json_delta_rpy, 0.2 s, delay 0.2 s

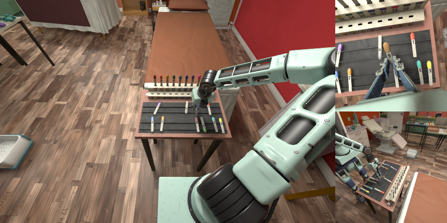R 503 -31 85, 30 0 -95, 12 -99 4, 13. Base. Camera -6 135 713, 61 0 -80, 0 -100 0

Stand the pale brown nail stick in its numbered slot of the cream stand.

{"arm": {"position": {"x": 23.1, "y": -11.5, "z": 3.5}, "rotation": {"roll": 1.1, "pitch": -8.0, "yaw": -0.9}, "grip": 0.06}}
